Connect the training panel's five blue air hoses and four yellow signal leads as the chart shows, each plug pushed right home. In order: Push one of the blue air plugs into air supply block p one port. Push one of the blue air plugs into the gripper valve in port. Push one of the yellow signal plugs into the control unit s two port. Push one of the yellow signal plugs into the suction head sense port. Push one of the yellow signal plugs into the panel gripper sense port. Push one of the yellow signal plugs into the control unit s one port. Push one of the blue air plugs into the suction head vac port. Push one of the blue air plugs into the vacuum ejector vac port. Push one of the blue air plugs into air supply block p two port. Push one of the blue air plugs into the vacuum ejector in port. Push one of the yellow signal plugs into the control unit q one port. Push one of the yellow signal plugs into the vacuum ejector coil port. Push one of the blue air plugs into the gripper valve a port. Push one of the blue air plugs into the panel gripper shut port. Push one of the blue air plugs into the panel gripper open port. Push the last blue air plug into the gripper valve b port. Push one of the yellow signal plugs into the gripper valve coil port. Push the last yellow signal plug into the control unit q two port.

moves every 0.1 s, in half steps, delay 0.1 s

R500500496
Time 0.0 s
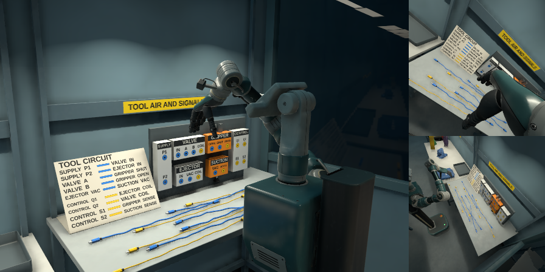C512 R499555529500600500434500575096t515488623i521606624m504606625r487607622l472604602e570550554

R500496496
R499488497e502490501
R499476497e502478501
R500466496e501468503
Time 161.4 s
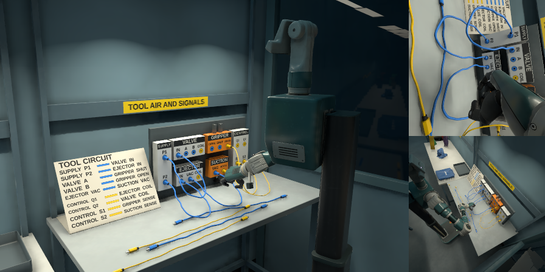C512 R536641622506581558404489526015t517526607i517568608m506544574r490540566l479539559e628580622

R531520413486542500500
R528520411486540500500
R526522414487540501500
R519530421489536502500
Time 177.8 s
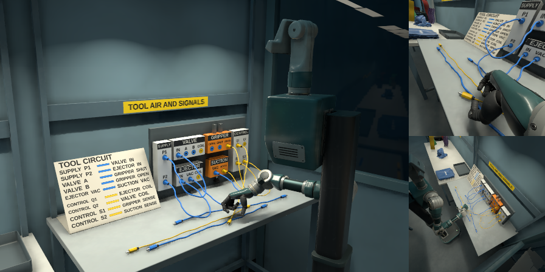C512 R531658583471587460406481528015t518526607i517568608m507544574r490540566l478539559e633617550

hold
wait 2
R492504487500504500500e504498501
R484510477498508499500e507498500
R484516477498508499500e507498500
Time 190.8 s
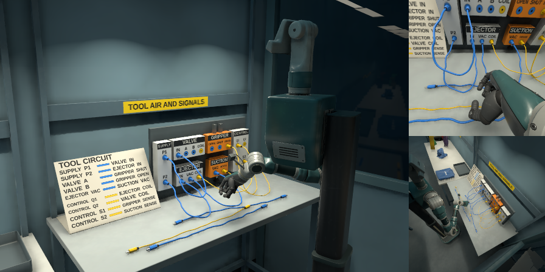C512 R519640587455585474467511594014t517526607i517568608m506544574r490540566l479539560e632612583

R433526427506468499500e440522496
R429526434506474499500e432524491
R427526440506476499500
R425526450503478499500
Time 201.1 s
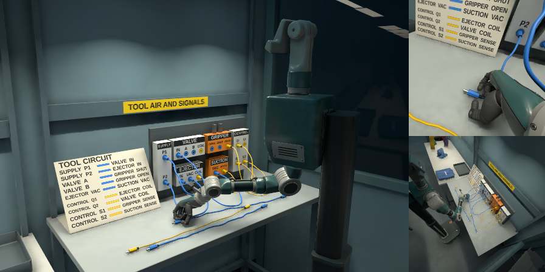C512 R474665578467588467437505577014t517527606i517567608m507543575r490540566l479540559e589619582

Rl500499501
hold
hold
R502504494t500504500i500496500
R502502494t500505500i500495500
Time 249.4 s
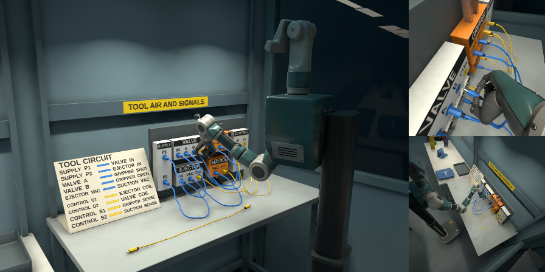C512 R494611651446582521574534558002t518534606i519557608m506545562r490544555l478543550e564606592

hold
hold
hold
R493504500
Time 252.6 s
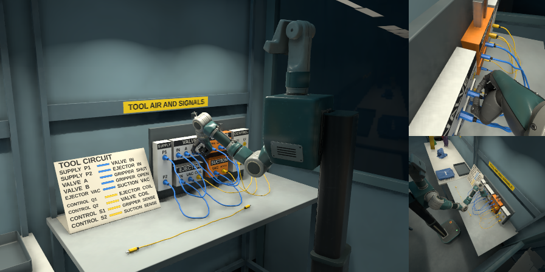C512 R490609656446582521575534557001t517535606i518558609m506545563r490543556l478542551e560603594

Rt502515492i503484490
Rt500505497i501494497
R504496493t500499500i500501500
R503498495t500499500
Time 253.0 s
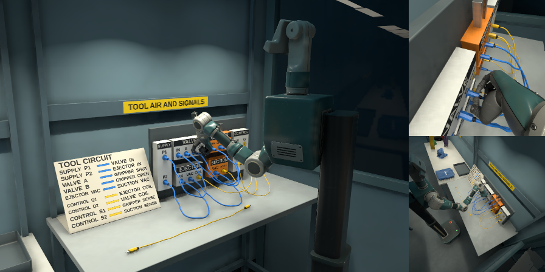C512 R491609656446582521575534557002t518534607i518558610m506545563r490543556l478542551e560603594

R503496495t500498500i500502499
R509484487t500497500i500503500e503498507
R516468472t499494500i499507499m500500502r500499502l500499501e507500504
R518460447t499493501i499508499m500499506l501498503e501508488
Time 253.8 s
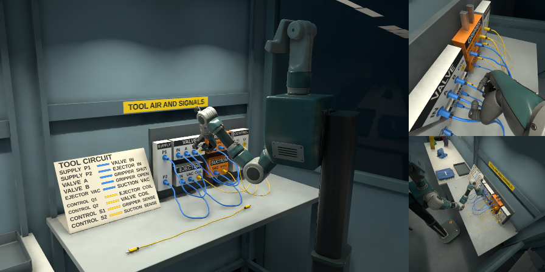C512 R494600638445581519570533563014t517526607i517568608m506543571r490541561l478539556e557607583

R466528384508452498500e537532467
R463530382509450497500m500500501r500500502l501500502e532528463
R459528377511450498500r500500502l500500502e527524463
R457528376510450499500r500500502e527516489
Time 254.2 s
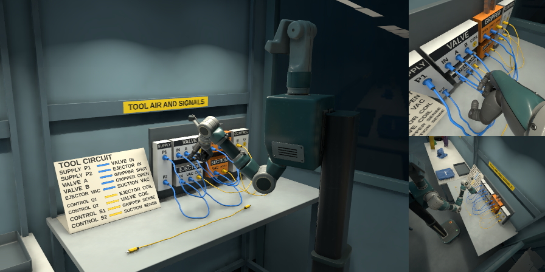C512 R486607612443582505544526586015t517526607i517568608m506544574r490541563l479539558e564614575

R460528380508450498500l500500501e524510504
R461534385509452497500r500499501e518506495
R456536385508452498500r500499501e510506485
R452542384508450498500
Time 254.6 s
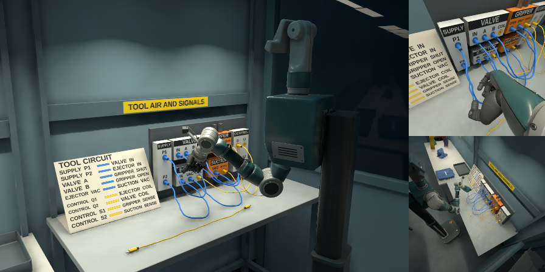C512 R477614586445583491511518598014t517526607i517568608m506544574r490541565l479539559e569617572

R451548389508450498500
R448556394508452498500
R446562400510454499500e484492509
R444566403510456499500e475484524
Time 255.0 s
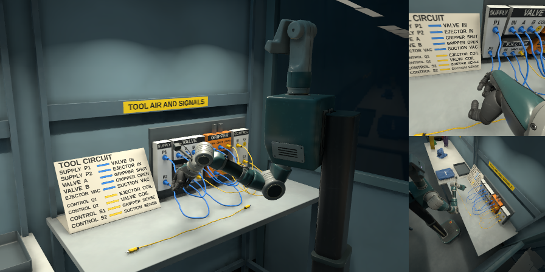C512 R467625562452585478476512596015t517526607i517568608m506544574r490540566l479539559e569618568

R443570409508456498500e463478526
R444568415506460499500e455474521
R447566421506466499500e445466521
R451560429504476501500e438460514
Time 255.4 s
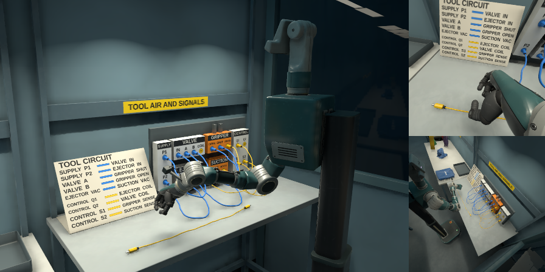C512 R455640543462587470448507585014t517526607i517568608m506544574r490540566l479539559e561613572

R453554440503484499500e438460502
R458548451502490501500e442462490
R461542457502494501500e444462482
R467534463e449464479
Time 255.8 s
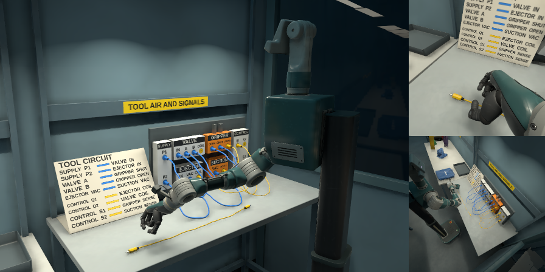C512 R446652530465588468439505579014t517526607i517568608m506544574r490540566l479539559e549605572

R473528472e458468477
R482516483e473480482
R493506493e488490492
hold
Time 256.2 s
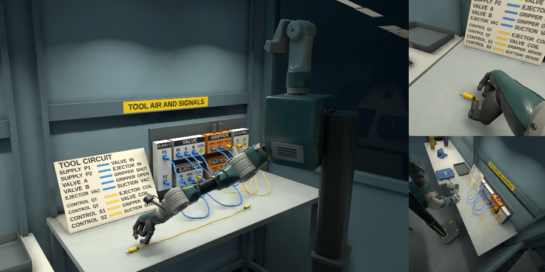C512 R440657525466588468439505579014t517526607i517568608m506544574r490540566l479539559e540599568

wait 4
R502500501
hold
hold
R503498499
hold
hold
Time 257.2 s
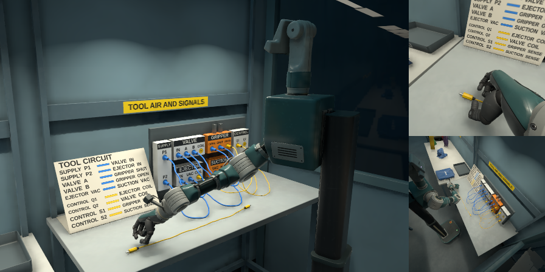C512 R440657526465588468439505579014t517526607i517568608m506544574r490540566l479539559e540599568

hold
R493510493
R486520486
R486524486
R489524491500502500500
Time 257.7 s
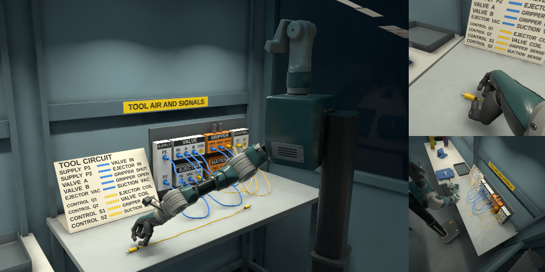C512 R439660524465588468439505579014t517526607i517568608m506544574r490540566l479539559e539599565

R498524496
R501520498500500500500
R503518499
R503514499
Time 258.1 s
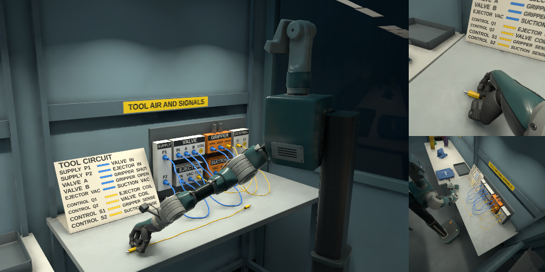C512 R437665523465588468439505579014t517526607i517568608m506544574r490540566l479539559e538598560

hold
hold
R503504499t500503500i500498501
R503502499t500505500i500496501
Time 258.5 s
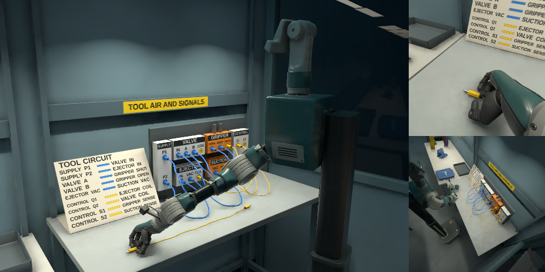C512 R437666523465588468439505579014t517526607i518568607m506544574r490540566l479539559e538599559

R503500499
Rt500503500i500495500
R503500499i500495500
Rt500502500i500495500
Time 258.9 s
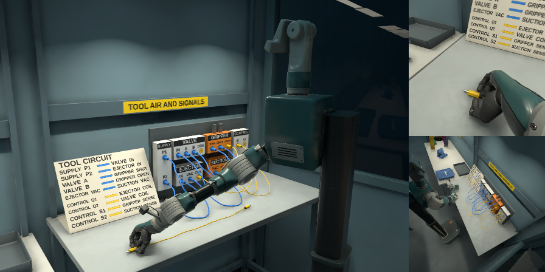C512 R437666523465588468439505579007t517531607i518563608m506543574r490540566l479539559e538599559

Rt500502500i500495500
Rt500503500i500495500
Rt501501498i501497498
R501498498t501509494i502491494m500500498r500500498l500500498
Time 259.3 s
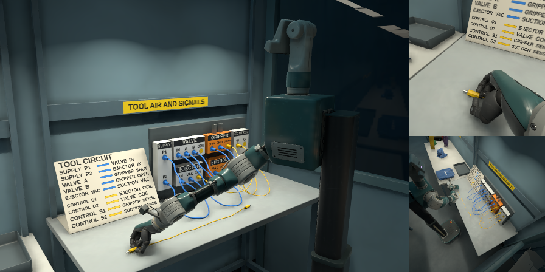C512 R437666523465588468439505579003t517533607i518559608m506543574r490540566l479539559e538599559

R501494498t502516490i503485490m500500497r500500497l501500497
R503470499t501513494i502488494m500500497r500500497
R509446504497504501500t501508497i501491496m500500497r500500497l501501497e498494535
R529422517494518501500m500500497r500500497e501488563
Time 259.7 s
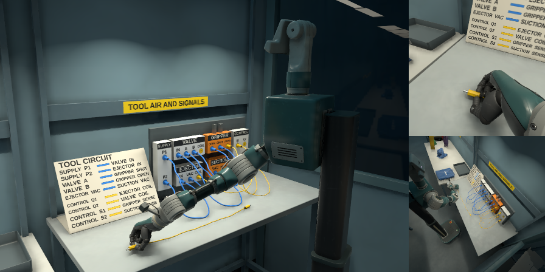C512 R437662523465588468439505579001t518534605i518558607m506544571r490540563l479539557e538599561

R553410533492530504500t501510495i502490494m500500497r500500497l500500498e512494575
R575414550489540509500t501512494i502488493m500500497r500500497l500500498e526498584
R588424563484548513500t502514493i503486492m500500497l500500498e545512578
R596440576485550516500t502516491i503484490m500500497r500501498l500501498e570532565
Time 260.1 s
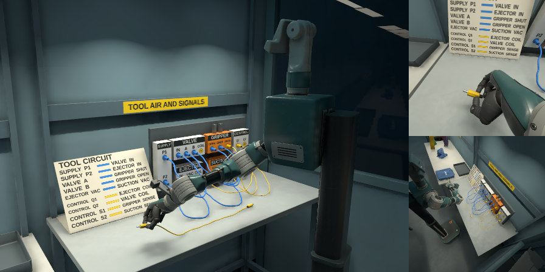C512 R449644532454584471459509591001t518534606i518558607m507544567r490540559l479540553e541597576

R599452582485548519500t502518490i504483489m500500497e584540558
R598458587488546521500t503519489i504482488m500501498r500501498l500501499e586534555
R597462588490546522500r499501499l500501499e586526547
R596462587490546522500m500501499r499501499e596534525
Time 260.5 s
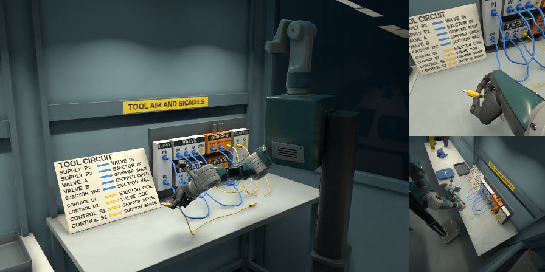C512 R469633550434573483491515598001t518535606i518557607m507544563r490541557l478541552e557604589

R595462585491546518500e613550493
R597462586493546514500e617558465
R597462586493546510500r500502499e610554446
R594462586494546506500e597544433
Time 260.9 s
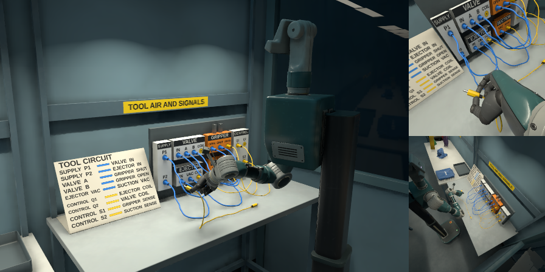C512 R489624569423564501520522595001t518535606i518557607m507545563r490542556l478542551e580614590

R593462588493544500500e580536423
R587464593491542496500e557528421
R579466602488540492500e528514451
R563468611486534488500
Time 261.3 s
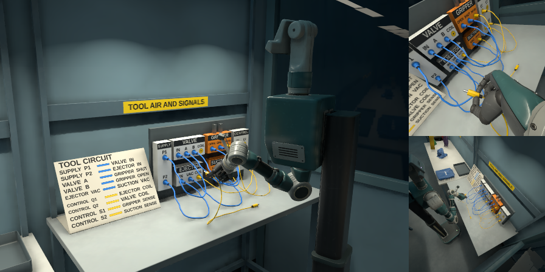C512 R508616589427565519547529583001t518535606i518557607m507545563r490543556l478542551e597622575

R545470621484530487500e464502493
R526472630483526486500e427504469
R511478628481522485500e399496467
R499484621484516487500e401482501
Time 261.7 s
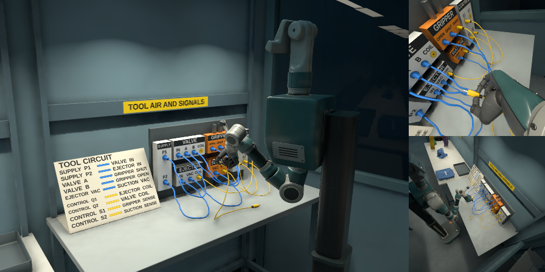C512 R517609617437574524565533568001t518535606i518557607m507545563r490543556l478542551e591622571

R489490615488512489500e420472538
R480496602491510492500e444468559
R473500588493506496500e460468557
R470504574e469472547
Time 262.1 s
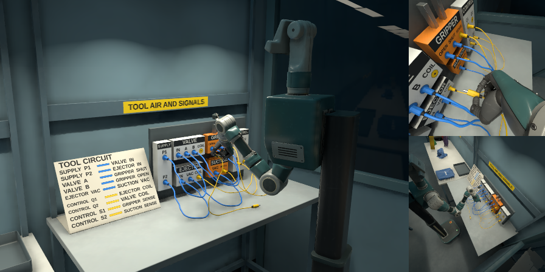C512 R514608640445581521573535559001t518535606i518557607m507545563r490543556l478542551e573617577

R466506562499502497500
R465506556
R467506550
R478506536
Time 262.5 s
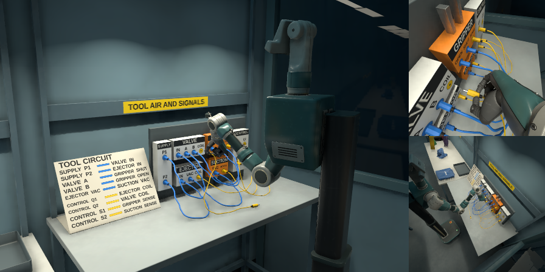C512 R507609654446582521574534558001t518535606i518557607m507545563r490543556l478542551e567611585

R488502518
R493500507t502517490i504483489
R496500502t501512493i503487492m500500499r500500499l500501499
R497500501t501508496i502491495m500501499
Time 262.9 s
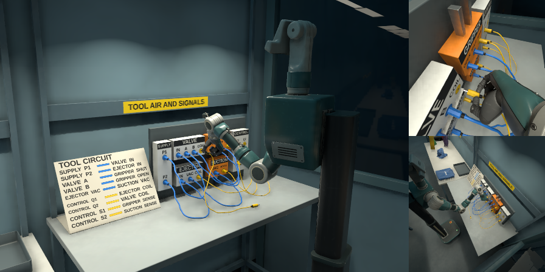C512 R504610659446582521574534558001t518535606i518557607m507545563r490543556l478542551e564609588

hold
hold
Rt500508496i501491495m500500501
hold
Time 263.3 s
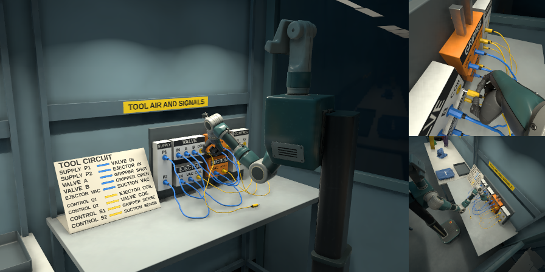C512 R504610659446581521574534558002t518534606i519557608m507546562r490543555l478543550e564609588

hold
R501498496
hold
R501498496
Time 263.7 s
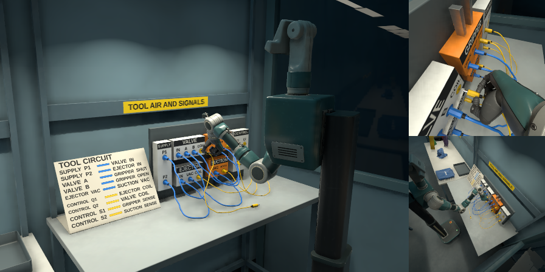C512 R504610659446581521574534558002t517534606i518557607m507546563r490543555l478543550e564609588

R501498496
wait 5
R494500501498504499500
R489500505497508498500
R488500507498508499500
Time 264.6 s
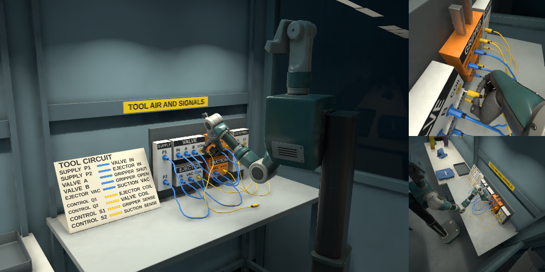C512 R503610659446582521575534557002t517534606i518557607m507546563r490543555l478543550e563608588

R493498507
R497498505
R498496503
R498494503
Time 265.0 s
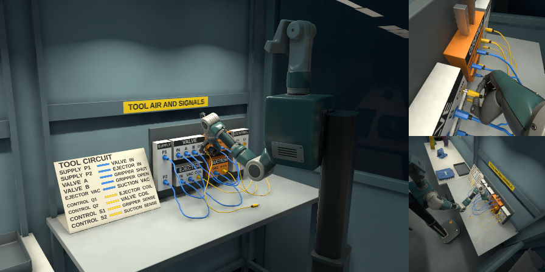C512 R501611661448582522577534554002t517534606i518557607m507546563r490543555l478543550e561606589

R498492503
Rt501509496i502490495r500500501l501499501
Rt502511494i503488493m500499500
R498496499t502513493i503486492
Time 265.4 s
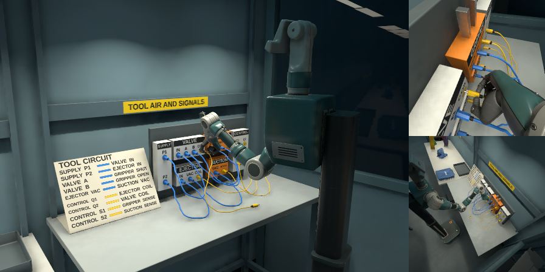C512 R501610662448582522577534554002t517534606i518558608m507546563r490543555l478542550e560606590

Rt502515492i501484490
Rt503517491i499482488
R499498497t504515492i503484489
R495496504t503510495i502488493m500501499r500501499l500501499
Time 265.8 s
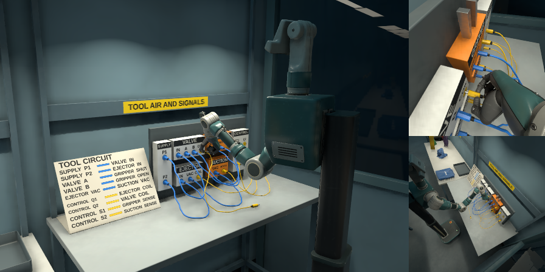C512 R501610662448582522577534554001t516535606i519558608m507545563r490543556l478542551e560605590

R491496511t503507497i502491495
R487496516t503509496i502490494
R485496516t503511495i503487492
Rt503513493i503486491m500499501r500499500l500499501
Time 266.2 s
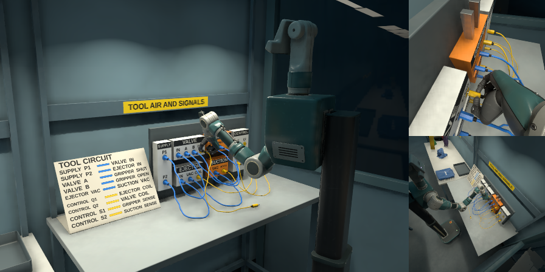C512 R500609664448582522577534554002t517534606i518558608m507546562r490544555l478543550e559604591

Rt503515492i503484489
Rt504517491i504482488
R496496502t504518490i504481487
Ri504481486
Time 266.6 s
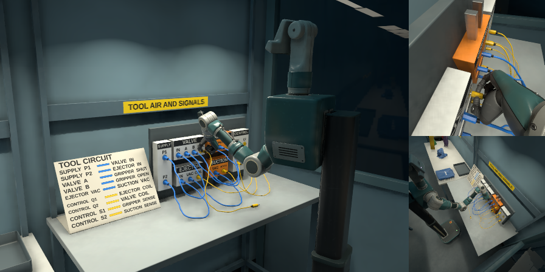C512 R499609665448582522577534553002t517535605i519558608m507545563r490543555l478542551e558603592

hold
R496498502
R495500504
R492500509
R492500509
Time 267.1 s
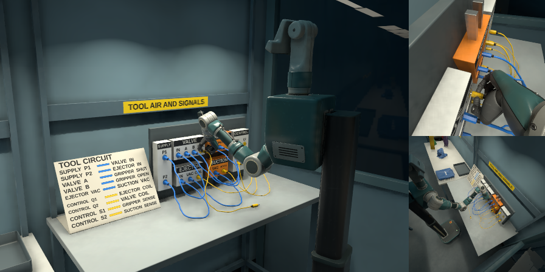C512 R499609665448582523577534554001t516535605i518558608m507545563r490543555l478542551e558603592

hold
hold
R502500497
R507500490
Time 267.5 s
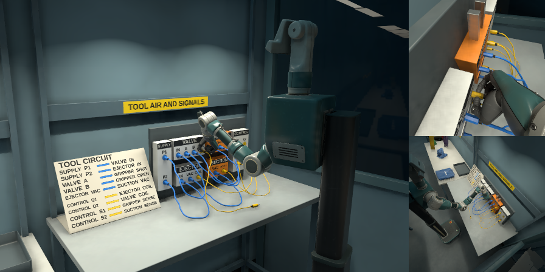C512 R498610666448582523577534554001t516535605i518558608m507545563r490543555l478542551e558603592

R508500488
Rt504517491i504483488
hold
Rt503519489i504482487
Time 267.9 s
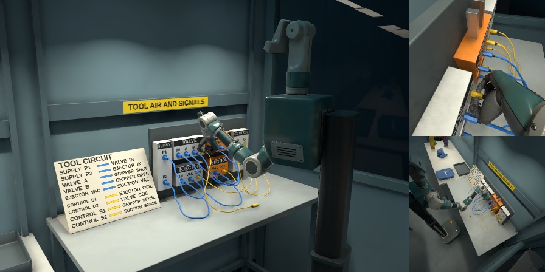C512 R498610665447582523577534554001t518534606i518557608m507545563r490543555l478542551e558604592

Rt502514492i503486491
Rt500505498i501495498
R503498495t500499500i499500500
R502500497i500501500e503496509
